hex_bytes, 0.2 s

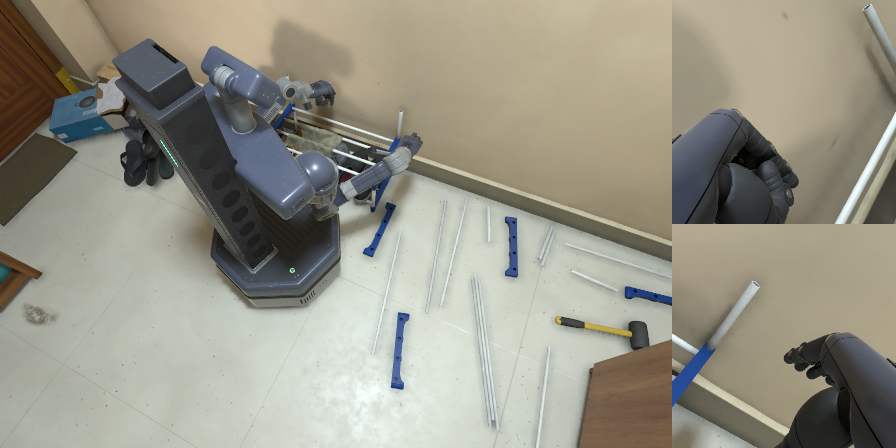R 208 1213 967, 15 94 31, 41 -34 85, 96, tips 15 -12 123, 21 105 124, 4 106 126, -13 104 123, -28 99 105. L -85 1212 1243, 30 94 17, -82 34 -46, 0, tips 21 -44 80, 17 -47 124, 7 -43 74, -10 -40 66, -22 -38 60. Base. Camera 1586, -5 88 48, 100 5 0

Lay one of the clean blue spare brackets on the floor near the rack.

7C07D980D8067F18271857FE89F8097FE78780D8017868007FE7837FA80677383F800800800800800800FFF800800800800800800800800800800800800800800800800800800
